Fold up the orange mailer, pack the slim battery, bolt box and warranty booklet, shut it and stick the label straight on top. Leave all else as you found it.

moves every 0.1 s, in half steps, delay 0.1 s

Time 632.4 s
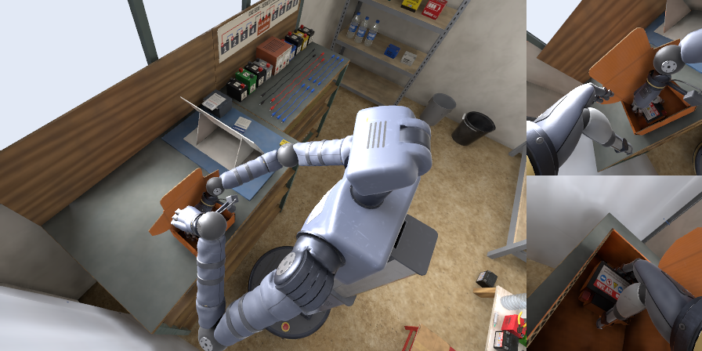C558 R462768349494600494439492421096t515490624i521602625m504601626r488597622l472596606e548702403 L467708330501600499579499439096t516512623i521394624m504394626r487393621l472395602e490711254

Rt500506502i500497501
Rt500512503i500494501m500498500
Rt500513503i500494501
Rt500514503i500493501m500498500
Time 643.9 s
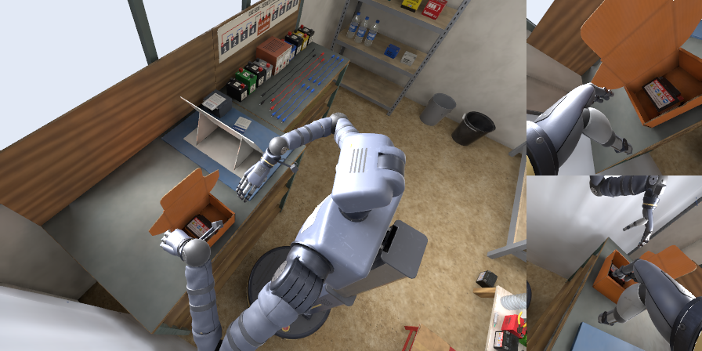C558 R510733377472594483445469423084t515497624i520595627m504597626r488598622l472598605e601702448 L457728318501600499579499439096t516512623i521394624m504394626r487393621l472395602e492723238

R447416475483506528500t500506501i500506499m500499500
R450414479483506528500t500500501
R454412484481508528500t500499500i501501499
R457410489479508529500i500497500
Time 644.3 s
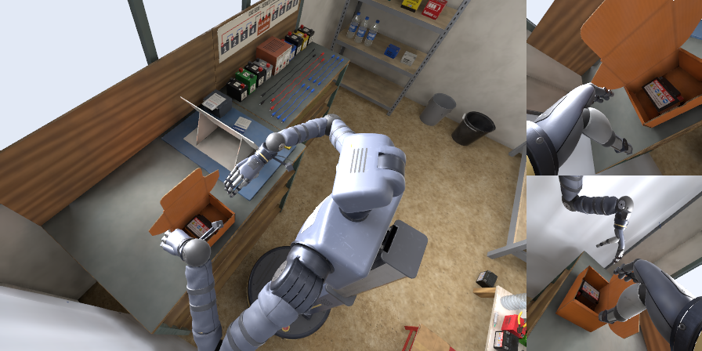C558 R498714372452583473450448431085t515499625i521600626m504596626r488597622l472598606e595703447 L457728318501600499579499439096t516512623i521394624m504394626r487393621l472395602e492723238

R465408500479510529500e487500497
R469408509478512527500t500504501i500499500m500499500e494498502
R476410517476514525500t500499500i500499500m499500500
R478416525476516525500t500499500
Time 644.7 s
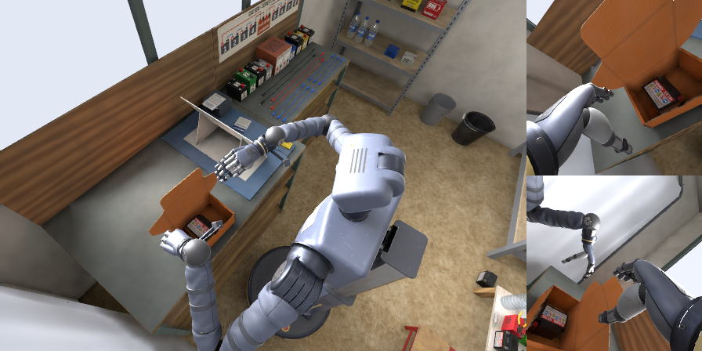C558 R490693373434566465457428445082t515500625i521597626m504596626r488597622l472598606e593704447 L457728318501600499579499439096t516512623i521394624m504394626r487393621l472395602e492724239

R483422534475516524500i500499499
R488426545475518522500
R495436555474520520500m501500500
R499446563474520518500
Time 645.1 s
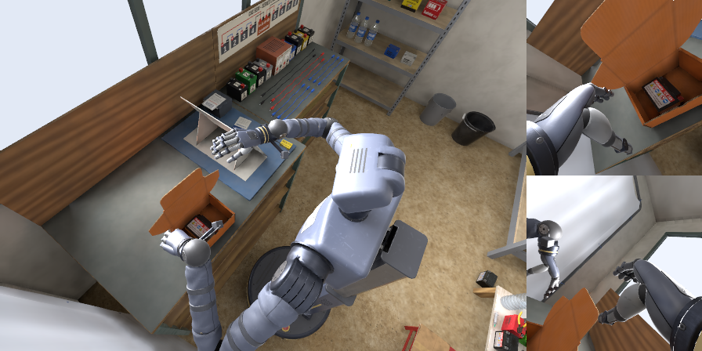C558 R487674384418545465465412469083t515498625i521596625m504596626r488597622l472598606e595708445 L457728318501600499579499439096t516512623i521394624m504394626r487393621l472395602e491724239

R503458570475522515500
R505468577474524511500
R510482587474526509500
R515498591474528505500
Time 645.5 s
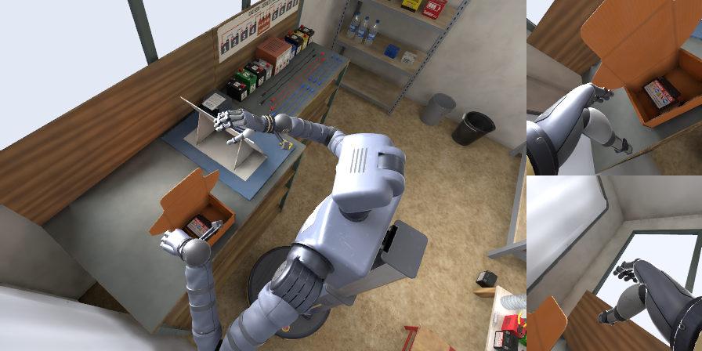C558 R487667400410533471469406490084t515498625i521596625m504596626r488597622l472598606e601718439 L457728318501600499579499439096t516512623i521394624m504394626r487393621l472395602e492724238

R520514594475528501500
R522528594479528498500
R525542591479526493500
R526554584482526488500
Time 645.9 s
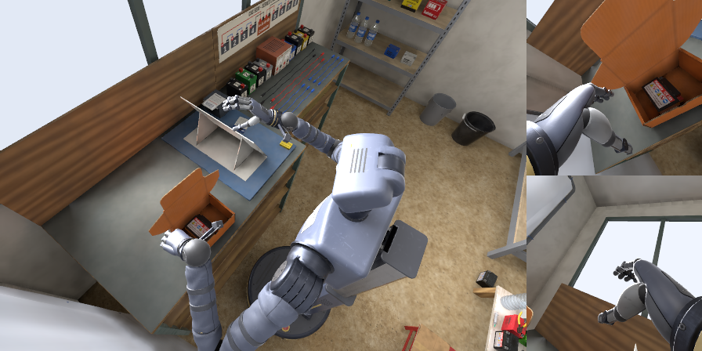C558 R492673421406530484468406513084t515498625i521596625m504596626r488597622l472598606e610728430 L457728318501600499579499439096t516512623i521394624m504394626r487393621l472395602e492724238

R528562577485524483500
R530568570486522481500
R534574563488520479500
R535578559490518478500e547508474
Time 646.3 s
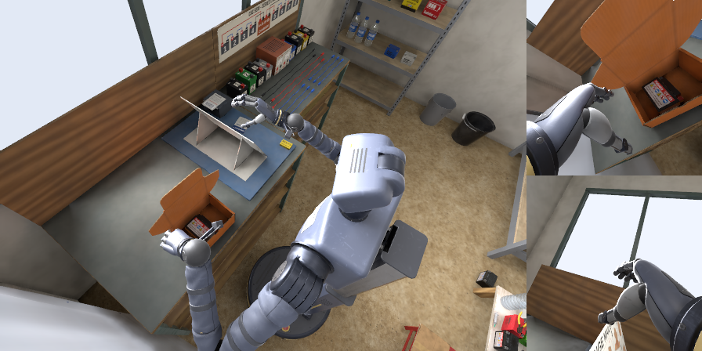C558 R499688437409542496459414529084t515497625i521596625m504596626r488597622l472598606e620732424 L457728318501600499579499439096t516512623i521394624m504394626r487393621l472395602e492724239

R537580552492516473500e547500481
R540582547494514471500e547492489
R543582542495512468500
R544582540495512466500
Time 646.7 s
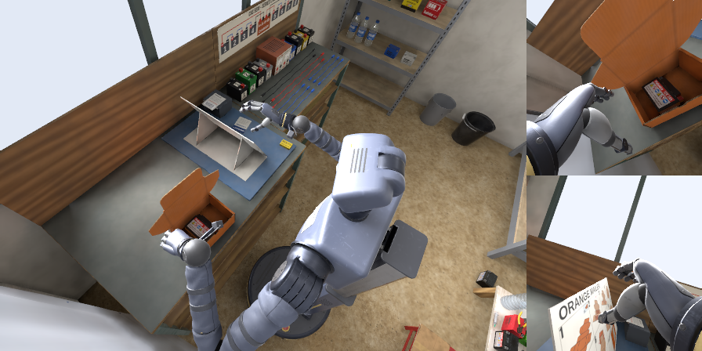C558 R509707448420560503445426539084t515497625i521596625m504596626r488597622l472598606e631731421 L457728318501600499579499439096t516512623i521394624m504394626r487393621l472395602e492724239

R547580535497510466500
R550578530499508465500
R552574529498506463500
R553570527497506461500
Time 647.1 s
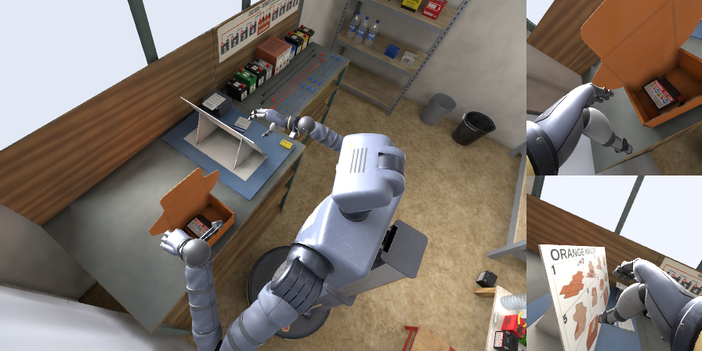C558 R520725456439579506431443544084t515497625i521596625m504596626r488597622l472598606e640724422 L457728318501600499579499439096t516512623i521394624m504394626r487393621l472395602e491724239

R555566524500506463500
R556564522500506463500
R560558521500504463500
R562552522502504462500
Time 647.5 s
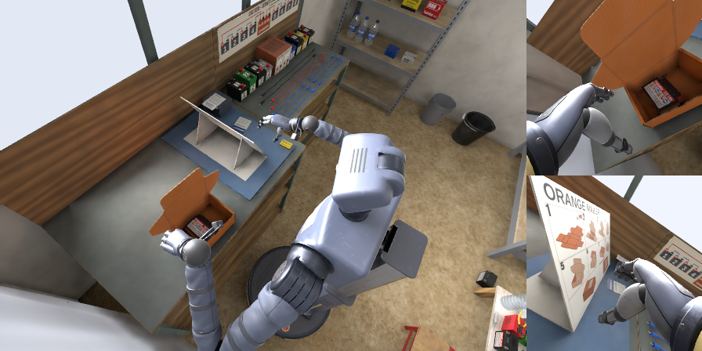C558 R534739461464593507419465548084t515497625i521596625m504596626r488597622l472598606e647716424 L457728318501600499579499439096t516512623i521394624m504394626r487393621l472395602e492724239

R564548521502504462500
R564544520502506462500
R566540519502506462500
R564538520502504464500
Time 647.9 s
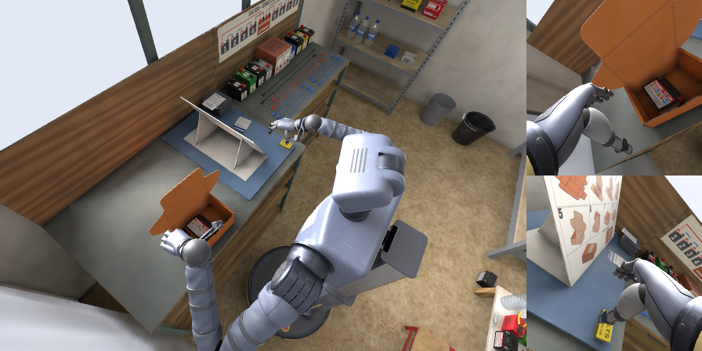C558 R549750465492599509415488551084t515497625i521596625m504596626r488597622l472598606e651708427 L457728318501600499579499439096t516512623i521394624m504394626r487393621l472395602e492724239

R548548516501502473500
R529556508501502483500
R513538503
R502514501
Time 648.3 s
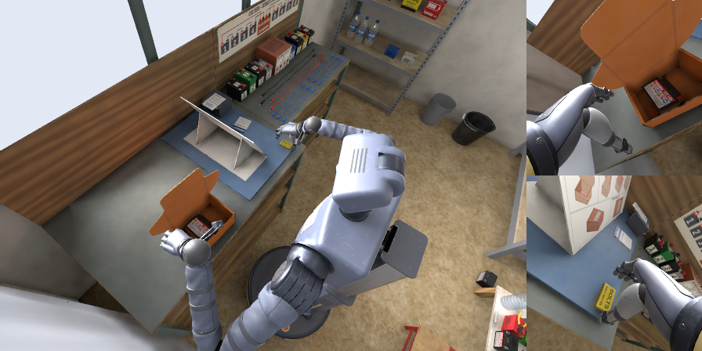C558 R557760468506599510415500552084t515497625i521596625m504596626r488597622l472598606e652707427 L457728318501600499579499439096t516512623i521394624m504394626r487393621l472395602e491724239

R500502500
hold
hold
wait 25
R500520500500502500500i500498501r500498500l500498501
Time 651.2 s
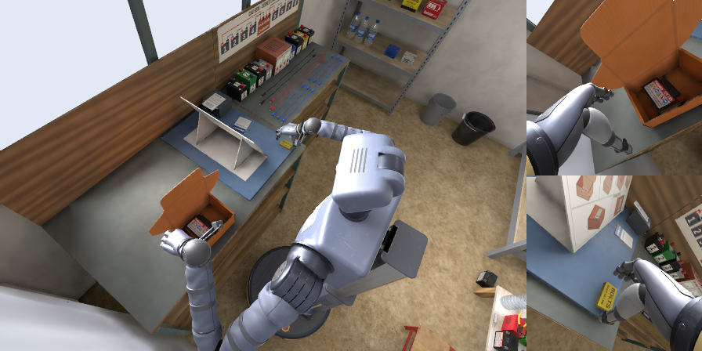C558 R557760468506599510415500552084t515497625i521596625m504596626r488597622l472598606e652707427 L457728318501600499579499439096t516512623i521394624m504394626r487393621l472395602e491724239

R501538502t500505501i500495501m500499500
R501538502t500502500i500499500l500499500
R502528499t500505501i500497500l500499500
R501516498t500511501i500495501m500497500
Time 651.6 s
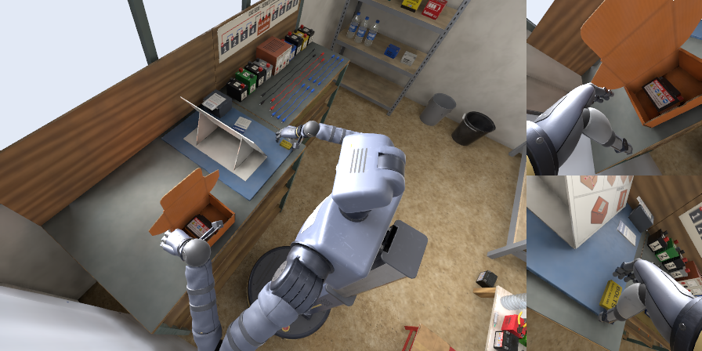C558 R557767468506599510415500553079t515500625i521593625m504595626r488596622l472596606e651711425 L457728318501600499579499439096t516512623i521394624m504394626r487393621l472395602e491724239

Rt500499499i500501500m500499500
Rt500501500i500499500
Rt500493499i500504499
hold
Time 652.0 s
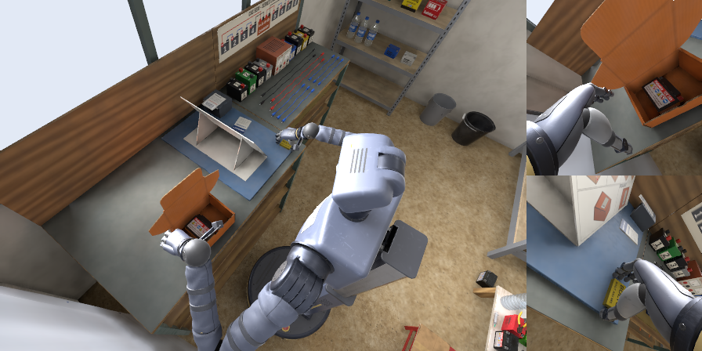C558 R557768468506599510415500553075t515503625i521592626m504594626r488596622l472596606e651712425 L457728318501600499579499439096t516512623i521394624m504394626r487393621l472395602e491724239

hold
hold
hold
Rt500503500i500495500m500495500r500496500l500487503
hold
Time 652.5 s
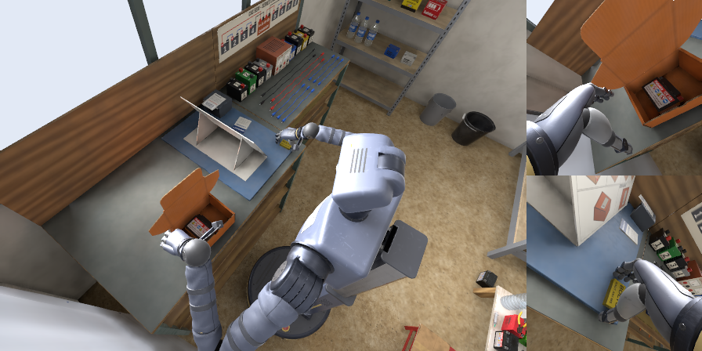C558 R557768468506599510415500553076t515501625i521592625m504592626r488594622l472589608e651712425 L457728318501600499579499439096t516512623i521394624m504394626r487393621l472395602e491724239

Ri500495500r500496500l500489502
Rt500503500i500495500m500495500r500496500l500494500
Ri500495500m500495500r500496500l500495500
Rt500503500i500495500m500495500r500496500l500495500
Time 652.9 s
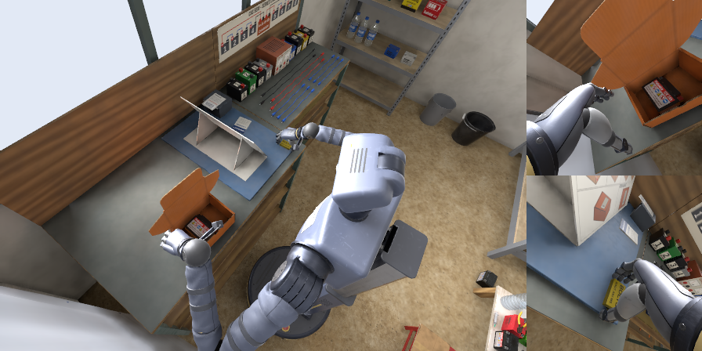C558 R557768468506599510415500553067t515504625i521586625m504587626r488589622l473580609e651712425 L457728318501600499579499439096t516512623i521394624m504394626r487393621l472395602e491724239

Rt500503500i500495500m500495500r500496500l500494500
Ri500495500m500495500r500496500l500495500
Rt500503500i500495500m500495500r500496500l500495500
Rt500503500i500495500m500495500r500495500l500495500
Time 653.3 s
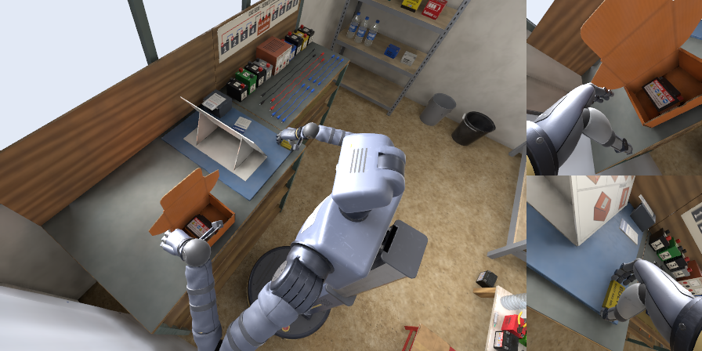C558 R557768468506599510415500553059t515507625i521580625m504581626r488585622l473574609e651712425 L457728318501600499579499439096t516512623i521394624m504394626r487393621l472395602e491724239

Rt500498500i500495500m500495500r500495500l500495500
Rt500501500i500499500m500499500r500491500l500504500
Rt500509500i500498500m500499499l500506500
Rt501516499i500496499m500499499
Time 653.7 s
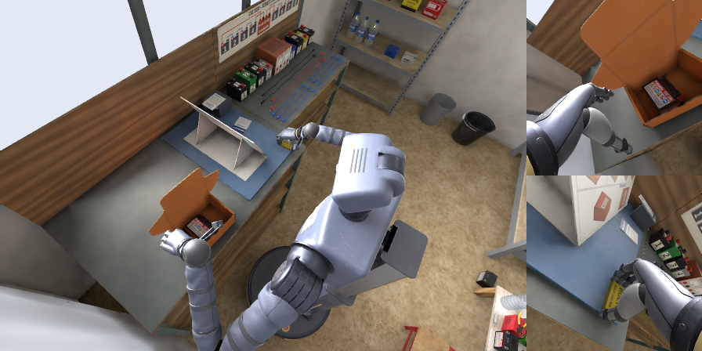C558 R557768468506599510415500553058t515506625i521578625m504579626r488577622l473574609e651712425 L457728318501600499579499439096t516512623i521394624m504394626r487393621l472395602e491724239

Rt500517499i500495499m500497499r500498499
Rt500516499i500493499m500495499r500497499l500499500
Rt499515499i500492499m500494499r500497499l500498500
Rr500498500
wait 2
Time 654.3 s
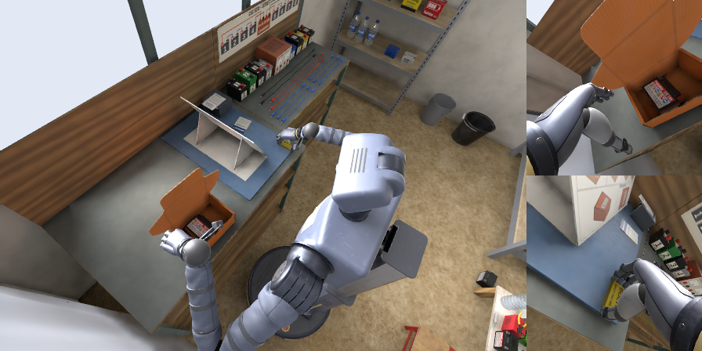C558 R557768468506599510415500553055t516508625i521578625m504578625r488578622l473574609e651712425 L457728318501600499579499439096t516512623i521394624m504394626r487393621l472395602e491724239

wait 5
Rt498515498r500497499
hold
hold
hold
hold
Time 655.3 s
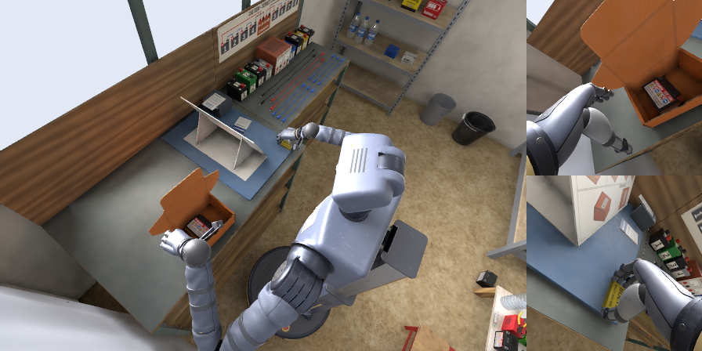C558 R557768468506599510415500553055t515508624i521578625m504578625r487578621l473574609e651712425 L457728318501600499579499439096t516512623i521394624m504394626r487393621l472395602e491724239

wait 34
R500490500499502498500
R498478501
R498464501501500498500
R498458499
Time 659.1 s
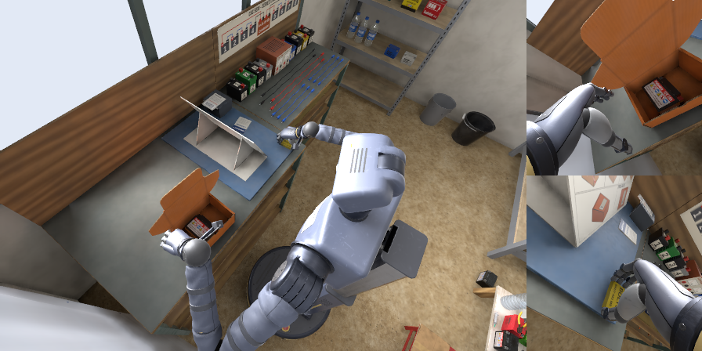C558 R557765468507599510416501553055t514508624i521578625m504579625r487577621l473574609e651710426 L457728318501600499579499439096t516512623i521394624m504394626r487393621l472395602e491724239

R499470498
Rt501515499r501499500
hold
hold
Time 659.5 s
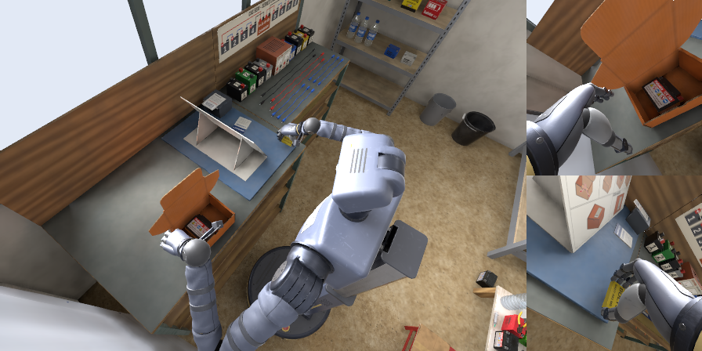C558 R557760468508599511415501553055t515508624i521578625m504579625r488577621l473574609e651708428 L457728318501600499579499439096t516512623i521394624m504394626r487393621l472395602e491724239

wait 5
R500496500 L500496500
R500484500e500486500 L500484500e500484500
R500468500e500468500 L500468500e502466499
R500454500e500456500 L499456498e500456500
